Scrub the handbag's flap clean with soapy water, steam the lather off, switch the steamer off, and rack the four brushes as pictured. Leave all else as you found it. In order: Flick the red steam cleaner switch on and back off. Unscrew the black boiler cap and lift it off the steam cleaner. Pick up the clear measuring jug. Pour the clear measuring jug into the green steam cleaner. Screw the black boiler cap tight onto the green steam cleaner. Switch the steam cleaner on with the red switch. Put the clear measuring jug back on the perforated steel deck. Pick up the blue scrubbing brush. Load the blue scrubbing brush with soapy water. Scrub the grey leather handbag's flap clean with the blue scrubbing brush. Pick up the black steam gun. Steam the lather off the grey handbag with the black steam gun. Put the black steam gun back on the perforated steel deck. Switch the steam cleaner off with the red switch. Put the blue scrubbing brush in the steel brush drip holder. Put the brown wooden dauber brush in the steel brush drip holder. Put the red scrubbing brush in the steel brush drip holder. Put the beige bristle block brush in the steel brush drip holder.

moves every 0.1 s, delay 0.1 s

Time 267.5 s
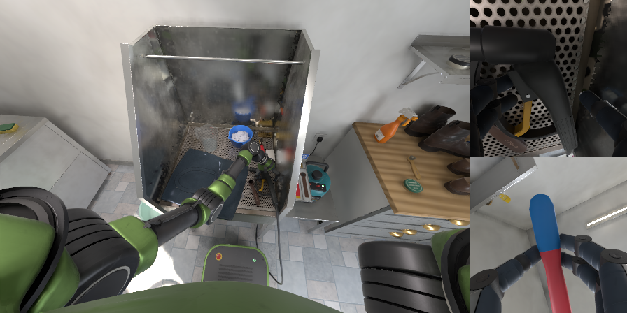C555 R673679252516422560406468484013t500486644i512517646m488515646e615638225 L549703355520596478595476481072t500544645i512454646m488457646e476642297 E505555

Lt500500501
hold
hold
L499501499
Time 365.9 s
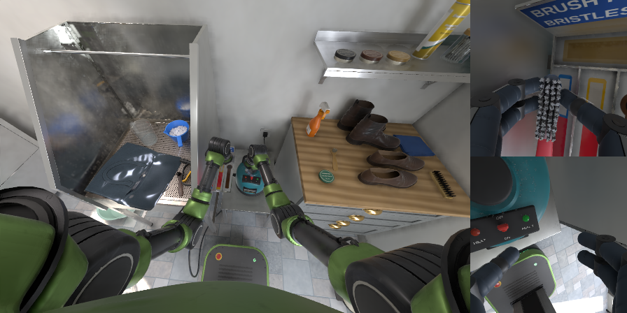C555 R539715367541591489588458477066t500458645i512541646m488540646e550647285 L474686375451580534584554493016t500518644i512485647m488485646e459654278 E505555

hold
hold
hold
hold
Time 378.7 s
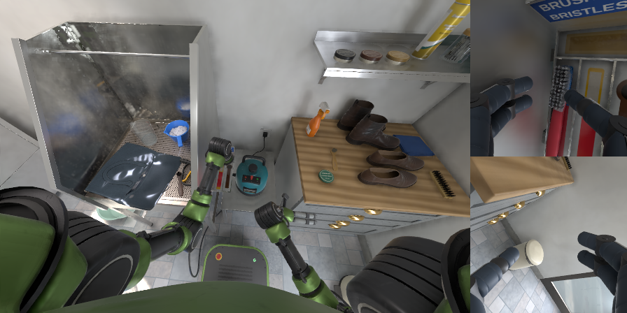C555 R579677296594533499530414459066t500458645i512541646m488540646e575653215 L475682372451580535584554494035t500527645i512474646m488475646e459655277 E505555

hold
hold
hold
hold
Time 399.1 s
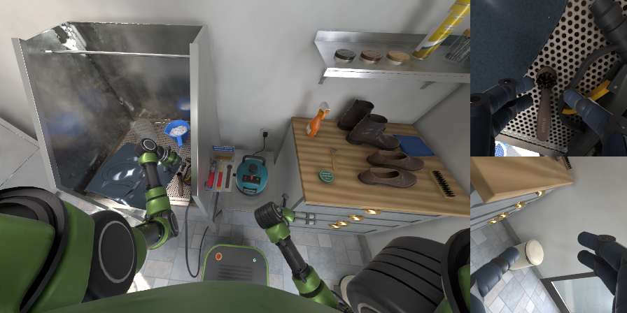C555 R579677296594533499530414459066t500458645i512541646m488540646e575653215 L421695364500600501597500524033t500526646i512476646m488475647e437653281 E505555

hold
hold
hold
hold
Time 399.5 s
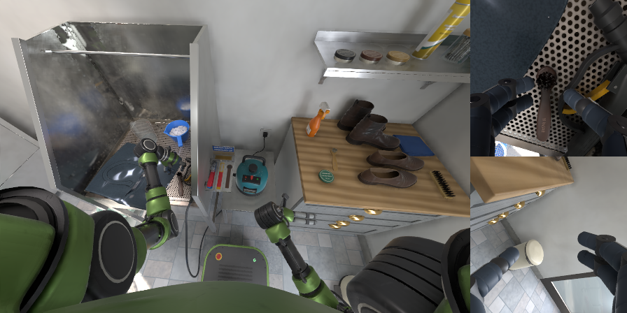C555 R579677296594533499530414459066t500458645i512541646m488540646e575653215 L421695364500600501597500524033t500526646i512476646m488475647e437653281 E505555

hold
hold
hold
hold
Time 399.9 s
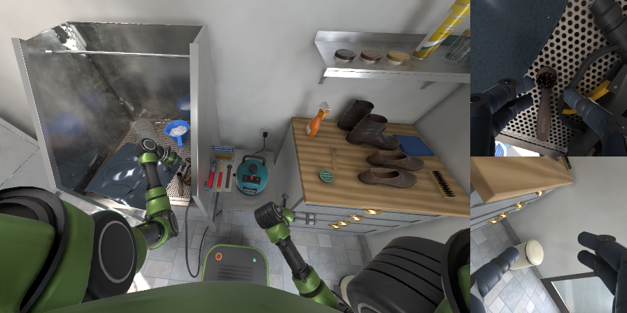C555 R579677296594533499530414459066t500458645i512541646m488540646e575653215 L421695364500600501597500524033t500526646i512476646m488475647e437653281 E505555

hold
hold
hold
hold
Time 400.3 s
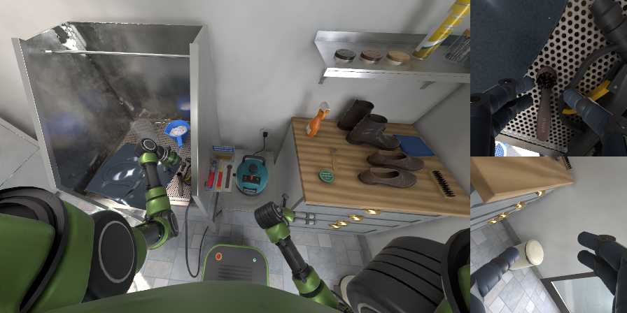C555 R579677296594533499530414459066t500458645i512541646m488540646e575653215 L421695364500600501597500524033t500526646i512476646m488475647e437653281 E505555

hold
hold
hold
hold
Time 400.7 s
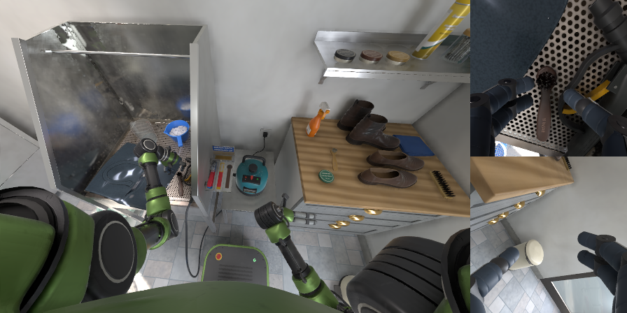C555 R579677296594533499530414459066t500458645i512541646m488540646e575653215 L421695364500600501597500524033t500526646i512476646m488475647e437653281 E505555

hold
hold
hold
hold
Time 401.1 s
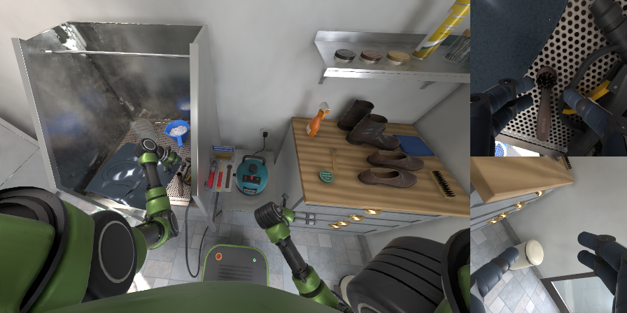C555 R579677296594533499530414459066t500458645i512541646m488540646e575653215 L421695364500600501597500524033t500526646i512476646m488475647e437653281 E505555

hold
hold
hold
hold
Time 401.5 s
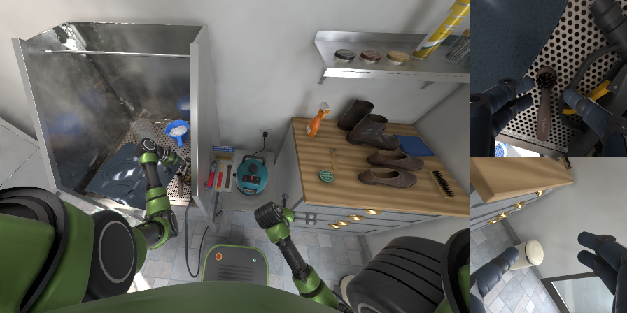C555 R579677296594533499530414459066t500458645i512541646m488540646e575653215 L421695364500600501597500524033t500526646i512476646m488475647e437653281 E505555

hold
hold
hold
hold
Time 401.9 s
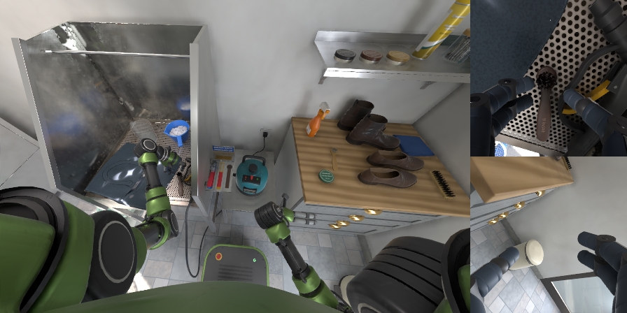C555 R579677296594533499530414459066t500458645i512541646m488540646e575653215 L421695364500600501597500524033t500526646i512476646m488475647e437653281 E505555

hold
hold
hold
hold
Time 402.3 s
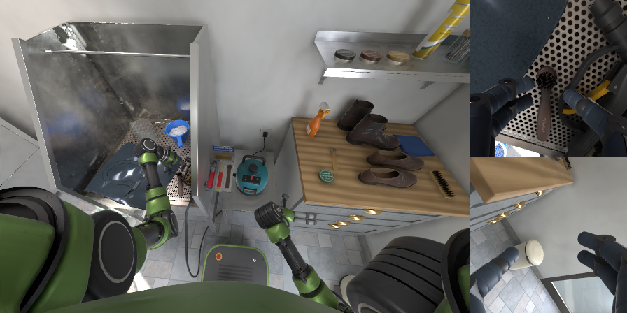C555 R579677296594533499530414459066t500458645i512541646m488540646e575653215 L421695364500600501597500524033t500526646i512476646m488475647e437653281 E505555

hold
hold
hold
hold
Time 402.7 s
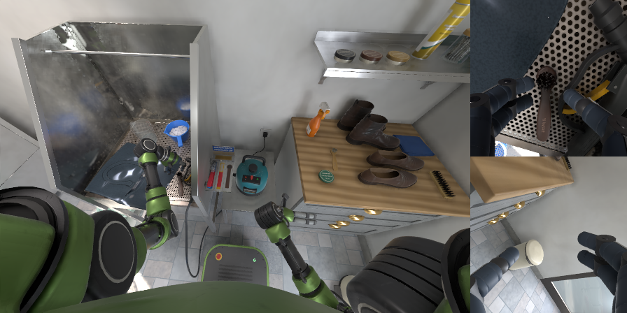C555 R579677296594533499530414459066t500458645i512541646m488540646e575653215 L421695364500600501597500524033t500526646i512476646m488475647e437653281 E505555

hold
hold
hold
hold
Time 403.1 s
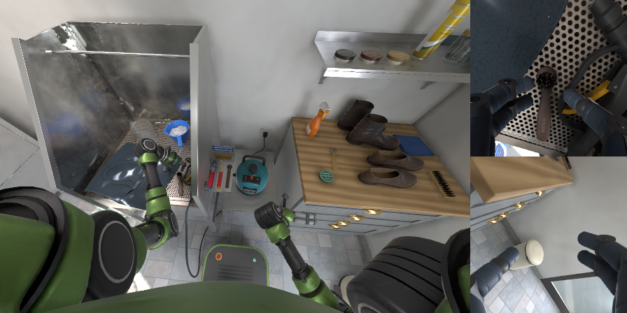C555 R579677296594533499530414459066t500458645i512541646m488540646e575653215 L421695364500600501597500524033t500526646i512476646m488475647e437653281 E505555

hold
hold
hold
hold
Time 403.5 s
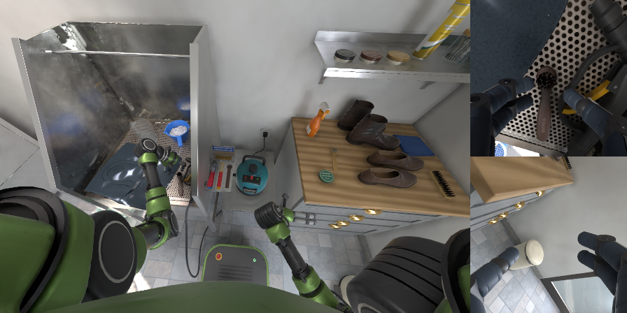C555 R579677296594533499530414459066t500458645i512541646m488540646e575653215 L421695364500600501597500524033t500526646i512476646m488475647e437653281 E505555

hold
hold
hold
hold
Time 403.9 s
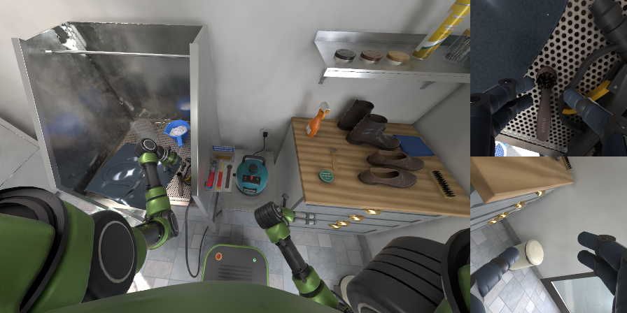C555 R579677296594533499530414459066t500458645i512541646m488540646e575653215 L421695364500600501597500524033t500526646i512476646m488475647e437653281 E505555

hold
hold
hold
hold
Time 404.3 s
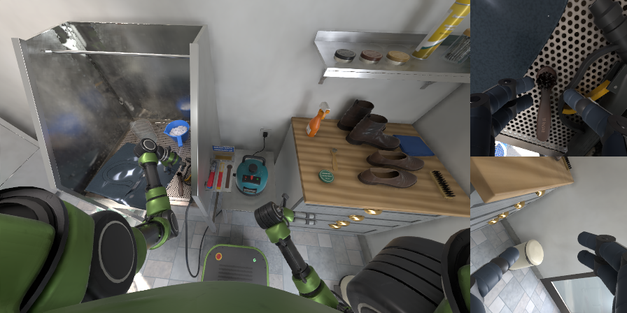C555 R579677296594533499530414459066t500458645i512541646m488540646e575653215 L421695364500600501597500524033t500526646i512476646m488475647e437653281 E505555

hold
hold
L499509500500499501500
L498518501499499501500
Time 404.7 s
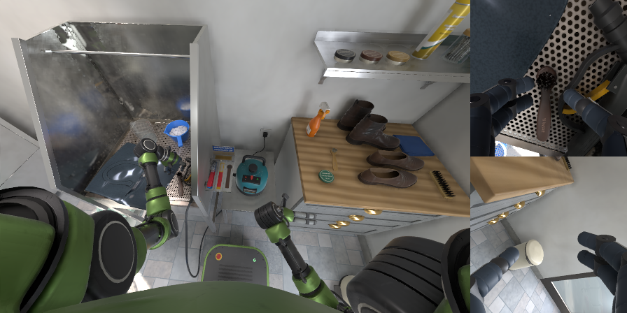C555 R579677296594533499530414459066t500458645i512541646m488540646e575653215 L421695364500600501597500524033t500526646i512476646m488475647e437653281 E505555

L498522500
L498519500500499500500
L499515499
L500512499
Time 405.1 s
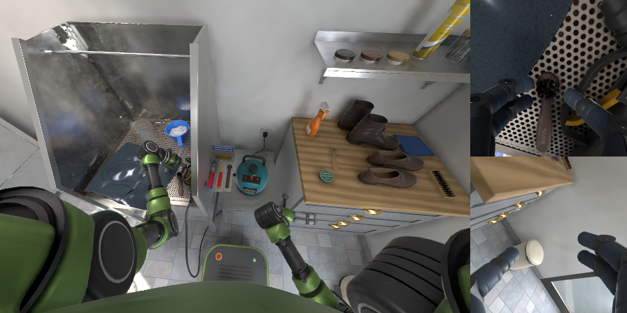C555 R579677296594533499530414459066t500458645i512541646m488540646e575653215 L421702364500600500597500525033t500526646i512476646m488475647e437653281 E505555

L500508499500500500500
hold
hold
hold
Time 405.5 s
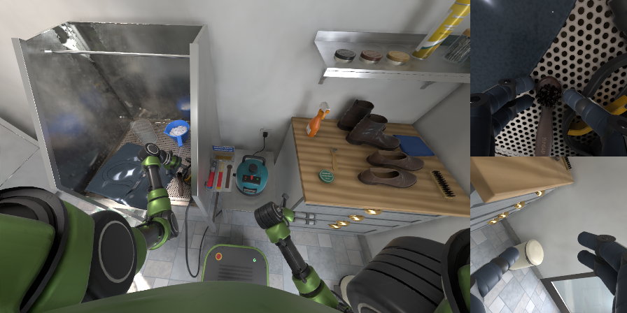C555 R579677296594533499530414459066t500458645i512541646m488540646e575653215 L421704365500600500597500525033t500525646i512476646m488475647e437653281 E505555

Lt500500499
hold
hold
hold
